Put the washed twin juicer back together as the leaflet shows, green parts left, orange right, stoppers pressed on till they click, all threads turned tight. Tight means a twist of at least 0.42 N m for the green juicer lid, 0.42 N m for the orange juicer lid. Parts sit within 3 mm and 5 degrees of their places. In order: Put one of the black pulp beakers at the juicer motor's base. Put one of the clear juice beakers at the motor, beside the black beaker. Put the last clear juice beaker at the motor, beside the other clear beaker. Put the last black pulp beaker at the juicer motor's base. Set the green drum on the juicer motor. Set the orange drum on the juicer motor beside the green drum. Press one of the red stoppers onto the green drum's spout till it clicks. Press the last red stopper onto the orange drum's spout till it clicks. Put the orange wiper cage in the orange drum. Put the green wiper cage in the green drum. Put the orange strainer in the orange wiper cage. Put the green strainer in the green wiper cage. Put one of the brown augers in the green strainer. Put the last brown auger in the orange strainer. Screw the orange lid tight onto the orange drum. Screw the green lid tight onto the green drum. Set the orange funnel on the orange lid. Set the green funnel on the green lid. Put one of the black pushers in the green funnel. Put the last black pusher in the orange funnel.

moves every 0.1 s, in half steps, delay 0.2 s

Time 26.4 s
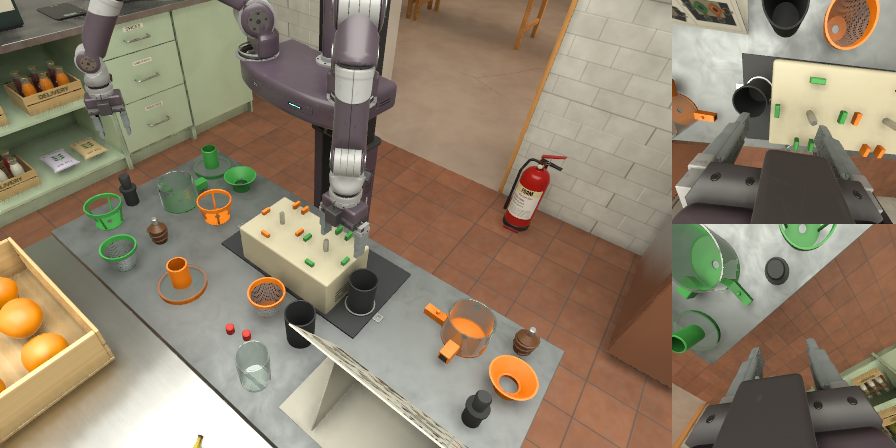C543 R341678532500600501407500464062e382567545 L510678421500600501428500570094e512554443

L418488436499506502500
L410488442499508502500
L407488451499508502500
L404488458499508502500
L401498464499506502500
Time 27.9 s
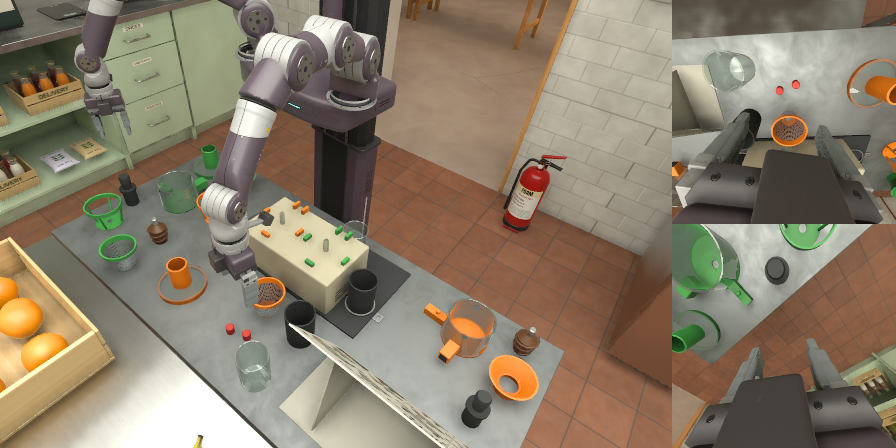C543 R341678532500600501407500464062e382566545 L457683391500600500439500579094e481578437

hold
B500501500
B504508501
B511521502
B517535502
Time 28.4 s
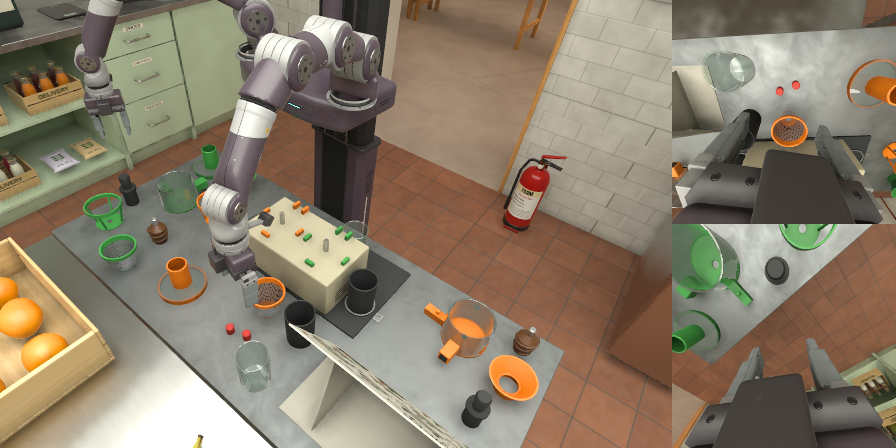C543 R341678532500600500407500464062e382566545 L457683391500600500439500579094e481578436

B521544503
B523547503
B520542503
B515532503
B508517502
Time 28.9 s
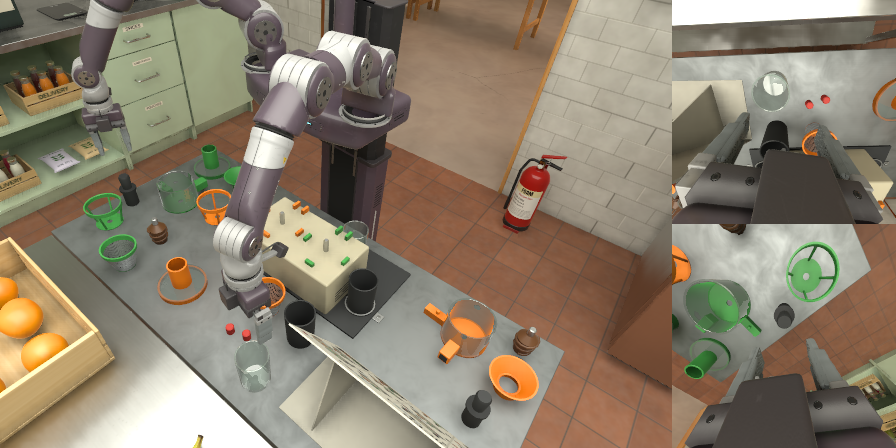C543 R349678507500600501407500463062e389566525 L467684368500600501438499579094e489578417

hold
hold
hold
hold
hold
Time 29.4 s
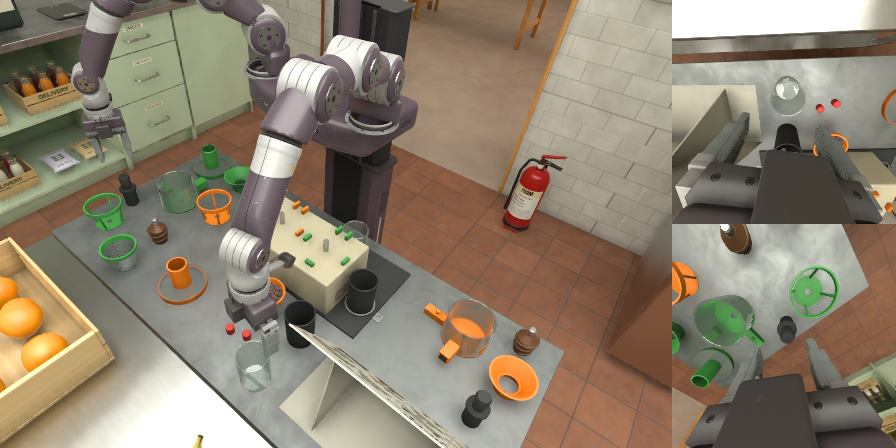C543 R351678502500600500407500463062e393566516 L470682364500600500438500578094e493577409

hold
hold
hold
L497508506
L495522506
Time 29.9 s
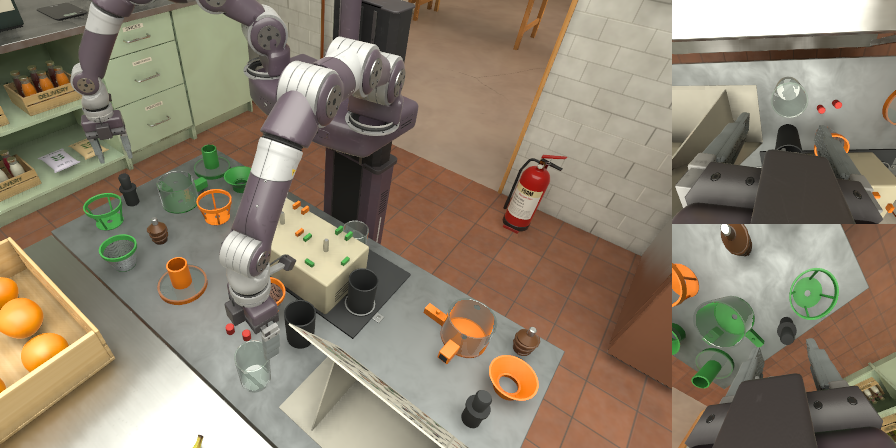C543 R352678501500600501407500463062e393566516 L470683363500600500438500578094e493578408

L492538506500502500500
L492546506
L495538506
L499524504
L500512503499502501500
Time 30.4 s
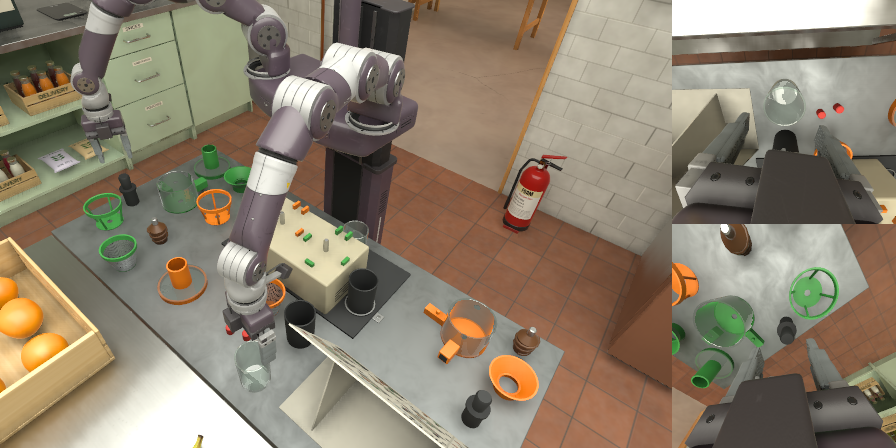C543 R352678501500600501407500463062e393566516 L468692364500600501439500579094e492584408

L501504501
hold
hold
L499508499
L496520496
L494538492
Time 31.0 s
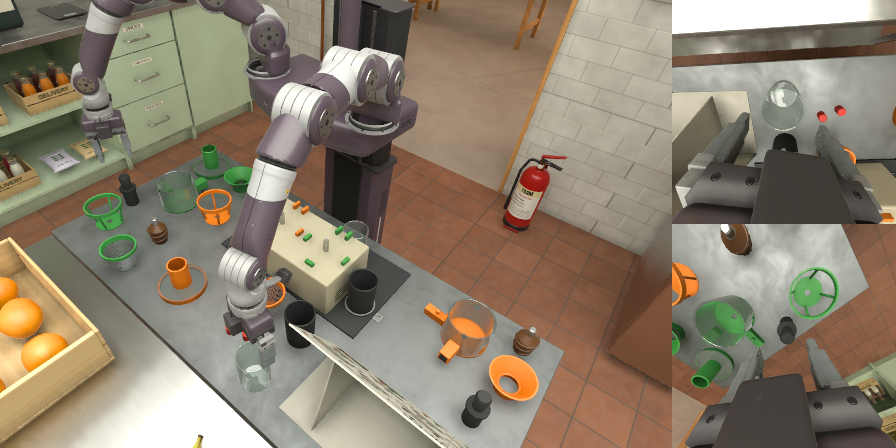C543 R352678502500600501407500463062e393566516 L468694364500600500439500579094e491587407

L492550490
L497554494
L500548500
L501536501
L501524501
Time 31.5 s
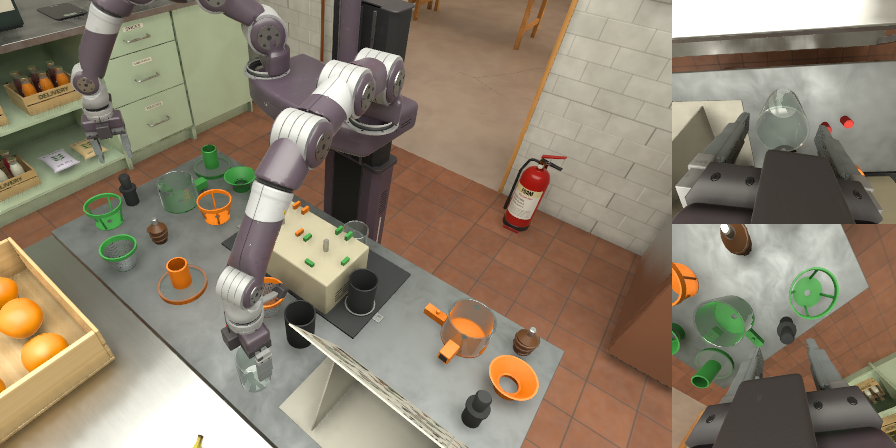C543 R352678501500600501407500463062e393566516 L466705362500600501439500579094e490599406

L501512501
L501504501
hold
hold
L501498501500500500460
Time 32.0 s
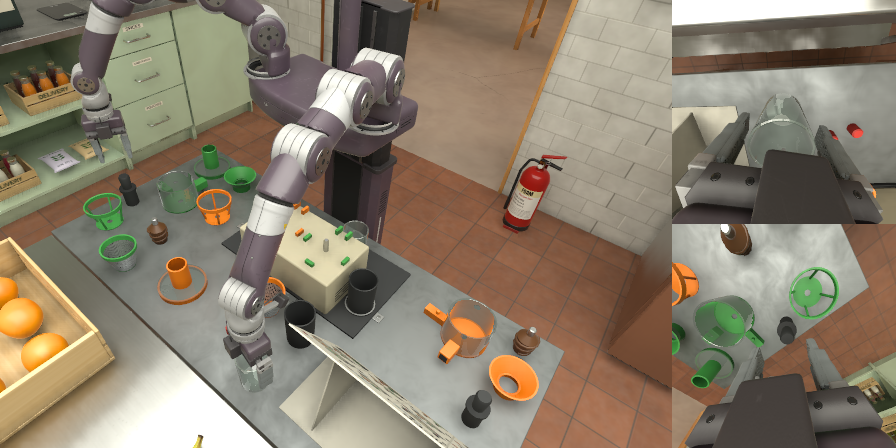C543 R352678502500600501407500463062e393566516 L466711362500600500439500579094e490605407

L501498501500500500460
L501498501500500500460
L501498501500500500490
L501498501500500500490
L501498501499500501490
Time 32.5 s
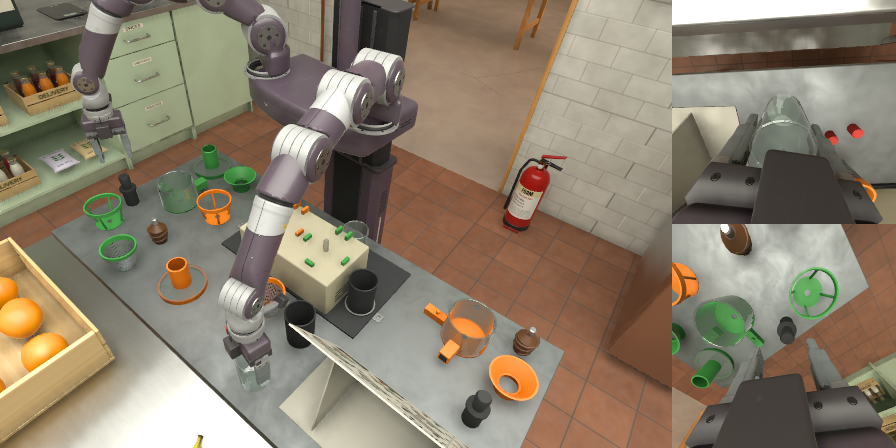C543 R352678502500600501407500463062e393566516 L466711362500600500439500579072e490605407

hold
hold
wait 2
L504486504
L507470507
L510446509
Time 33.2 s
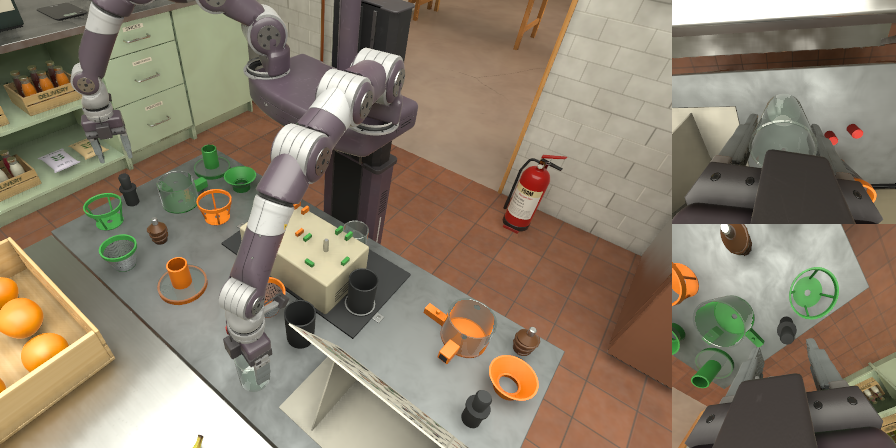C543 R352678502500600501407500463062e393566516 L466711362499600500439500579072e490605407

L513424512501500499500
L516408515
L519400517
L518396519
L518396519
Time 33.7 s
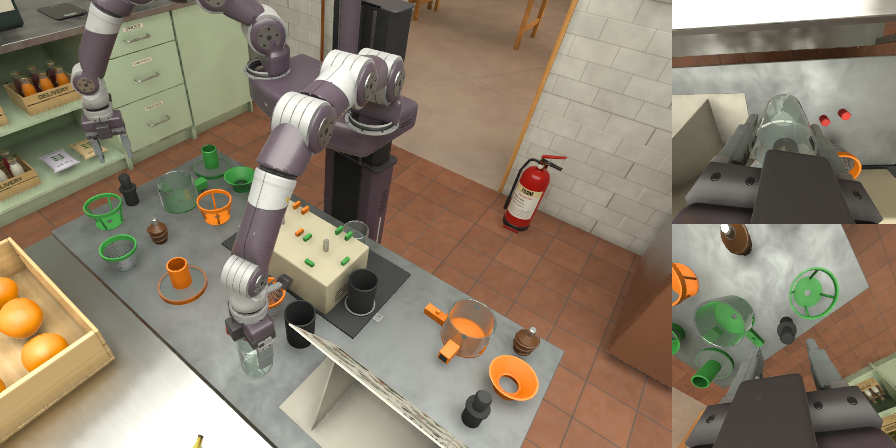C543 R352678502500600501407500463062e393566516 L468696365500600499439500579072e491588407

L519398517
L519398517
L518398519
L516400518
L516412515
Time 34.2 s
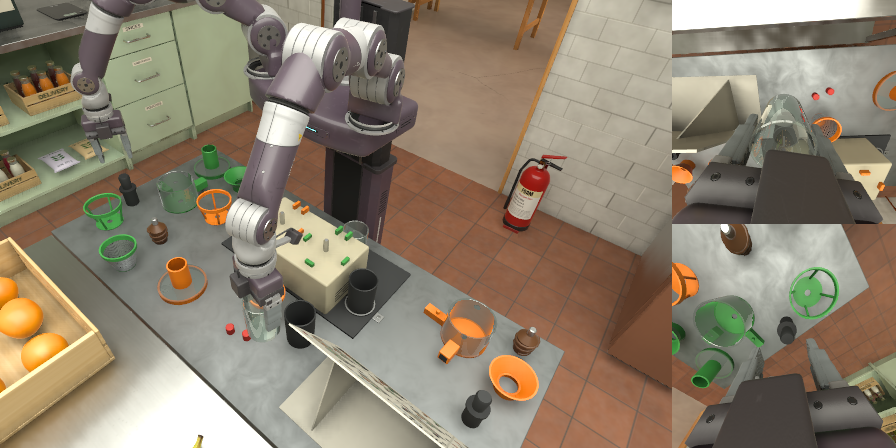C543 R352678502500600501407500463062e393566516 L473669369500600499439500579072e496563414

L515428513
L510450509
L507468504
L504482501
L503490503
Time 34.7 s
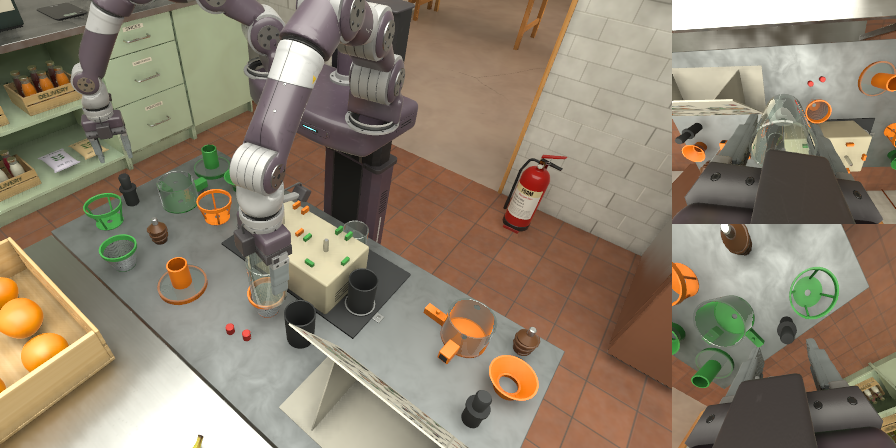C543 R352678502500600501407500463062e393567516 L476649373500600500439500579072e501549422

hold
hold
hold
B497502500
B487507500
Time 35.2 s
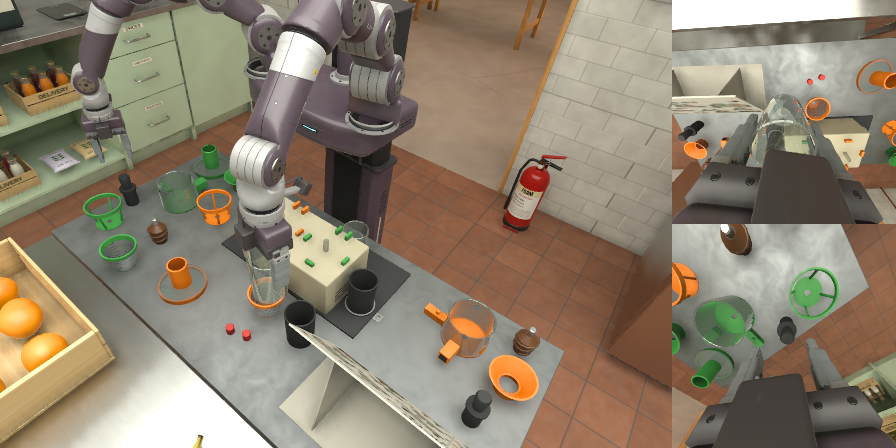C543 R352678502500600501407500463062e393566516 L477646373500600500439500579072e502547423

B474514500
B462520500
B453524500
B449527500
B449527500
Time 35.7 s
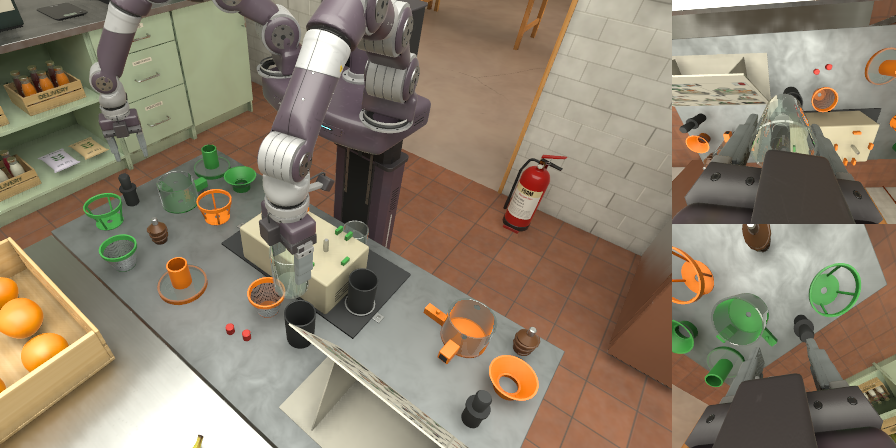C543 R364678506500600501407500463062e404566520 L489646377500600500439500579072e513547427

B453525500
B462520500
B472515500
B486507500
hold
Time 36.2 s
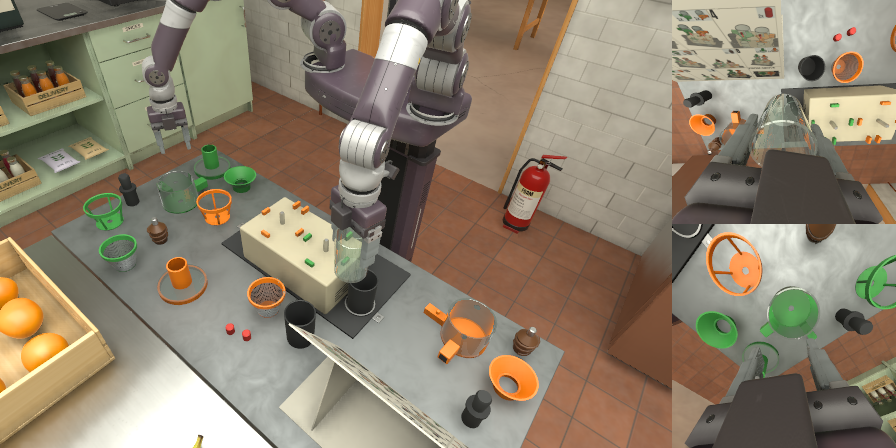C543 R391677515499600501407500463062e430567529 L516646387500600500439499580072e539548436

hold
hold
hold
hold
hold
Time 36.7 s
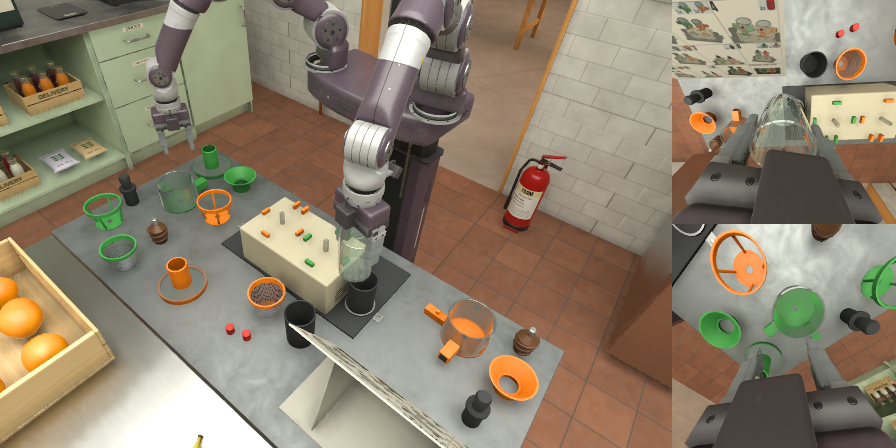C543 R392678516500600501407500463062e434567530 L516647387500600500439500580072e543548438

hold
hold
hold
L498502514
L496506534500498500500
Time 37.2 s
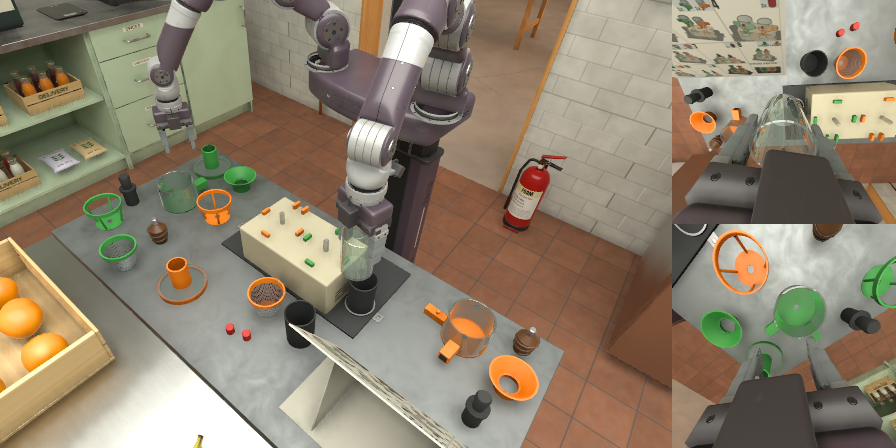C543 R393678516500600501407500463062e434567530 L517646388500600500439500579072e543548438

L489512563500496500500
L482520586500494500500
L477526603500492500500
L476526607501492501500
L474526609501494501500
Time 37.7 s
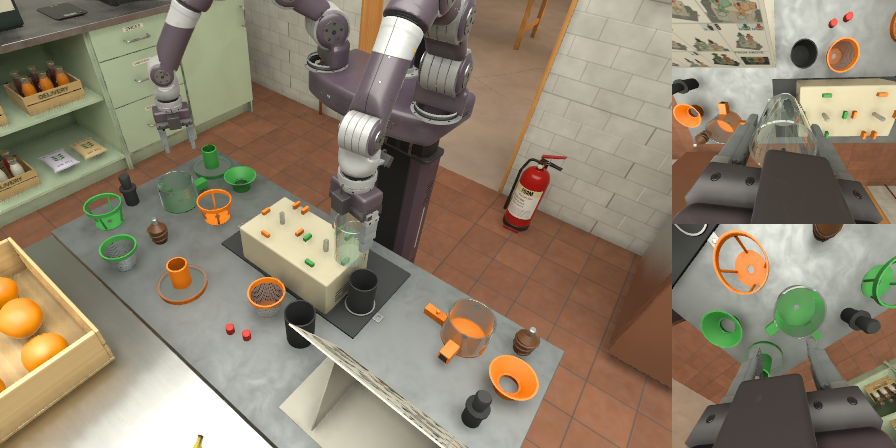C543 R393678516500600501407500463062e434566530 L514650402500600499436501577072e541544443

L474528609501494501500
L476528610501492501500
L477528609504492501500
L476528610504492501500
L476528610501492501500
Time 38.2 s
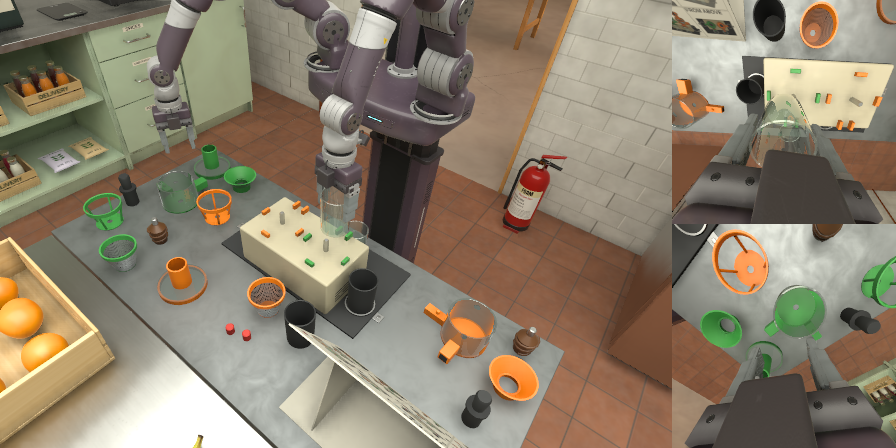C543 R393678516500600501407500463062e434567530 L507658431500600499431501572072e534541456

L476528610501492501500
L476528610501492501500
L476528610501494501500
L476528610503494503500
L477526603504494501500
